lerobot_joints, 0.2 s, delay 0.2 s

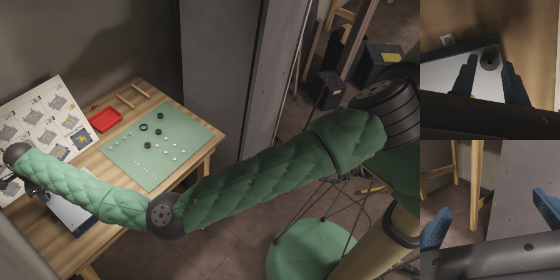R joints -44 21 -20 101 164 -29 -7, 243 -120 693, 80 58 -14, 59 -73 34, 110. L joints 41 56 -31 51 61 -85 -130, 770 867 952, 1 1 -100, 92 -39 0, 34. Torso joints 891. Base. Camera -17 894 1983, 44 -45 -78, -70 -72 3
{"right_j1.pos": -44.1, "right_j2.pos": 20.7, "right_j3.pos": -19.7, "right_j4.pos": 101.3, "right_j5.pos": 163.9, "right_j6.pos": -29.5, "right_j7.pos": -7.0, "right_grip.pos": 100, "left_j1.pos": 40.9, "left_j2.pos": 56.3, "left_j3.pos": -31.1, "left_j4.pos": 51.3, "left_j5.pos": 61.1, "left_j6.pos": -84.9, "left_j7.pos": -130.1, "left_grip.pos": 31, "t1.pos": 890.8, "forward.pos": 0.0, "left.pos": 0.0, "turn_left.pos": 0.0}

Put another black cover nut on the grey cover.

{"right_j1.pos": -44.1, "right_j2.pos": 20.7, "right_j3.pos": -19.7, "right_j4.pos": 101.3, "right_j5.pos": 163.9, "right_j6.pos": -29.4, "right_j7.pos": -7.0, "right_grip.pos": 100, "left_j1.pos": 34.2, "left_j2.pos": 57.4, "left_j3.pos": -26.9, "left_j4.pos": 66.6, "left_j5.pos": 60.7, "left_j6.pos": -89.0, "left_j7.pos": -93.6, "left_grip.pos": 34, "t1.pos": 890.7, "forward.pos": 0.1, "left.pos": 0.0, "turn_left.pos": 0.0}
